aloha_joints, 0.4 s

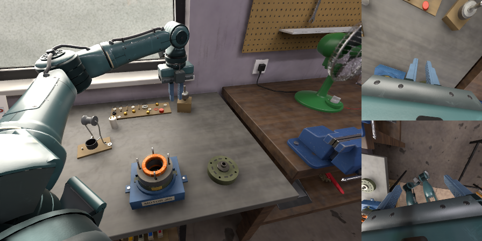R joints 109 65 -84 122 -71 105 -98, 351 -261 233, 1 0 -100, -37 -93 0, 110. L joints 97 53 -87 79 89 -99 -99, 531 355 177, 3 5 -100, 81 -58 0, 20. Torso joints 382. Base. Camera 101 48 473, 66 44 -61, 55 -83 0
[1.693, 0.916, -1.511, 1.385, 1.559, -1.732, -1.725, 0.19, 1.900, 1.136, -1.465, 2.134, -1.234, 1.830, -1.709, 1.00, 0.382, 0.000, 0.000, 0.000]

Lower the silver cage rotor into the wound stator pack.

[1.679, 0.742, -1.531, 1.040, 1.356, -1.563, -2.149, 0.19, 1.900, 1.136, -1.465, 2.134, -1.234, 1.829, -1.709, 1.00, 0.382, 0.000, 0.000, 0.000]
